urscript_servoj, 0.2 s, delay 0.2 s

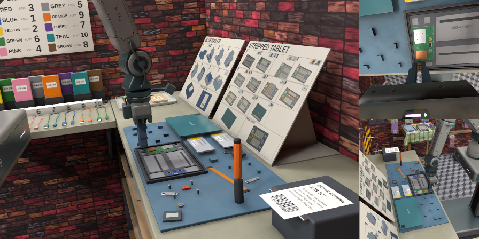R joints -20 43 3 118 5 18 15, 461 187 35, -1 7 -100, 5 -100 -7, 10. Torso joints 571. Base. Camera 406 -747 359, 17 95 -28, 98 -19 -8
servoj([-0.3534, 0.7448, 0.0583, 2.0571, 0.0876, 0.3226, 0.2590])
rq_move(233)
set_torso([0.571])
set_base([0.000, 0.000, 0.0000])

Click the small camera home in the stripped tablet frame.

servoj([-0.3532, 0.7677, 0.0588, 2.0509, 0.0877, 0.3058, 0.2573])
rq_move(237)
set_base([0.000, 0.000, 0.0004])
